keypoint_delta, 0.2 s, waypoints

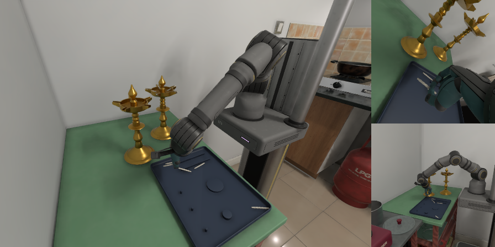R -22 400 438, 0 100 -1, -18 1 98, 0, tips 15 32 90, 16 44 92, 5 38 54. Base. Camera 467, 2 48 88, 100 -4 0

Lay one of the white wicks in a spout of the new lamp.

R504436520505500504498499502t501504498i500497497m500500500 B500500500
